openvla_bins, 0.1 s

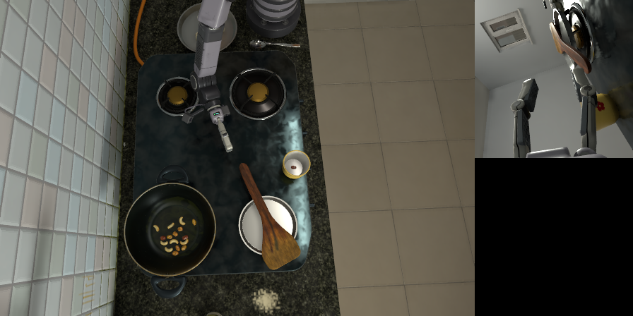R -26 -36 929, 35 93 -7, -5 10 99, 38. Camera 1083, 0 -27 -96

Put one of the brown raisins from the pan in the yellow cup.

110 128 127 123 132 138 107
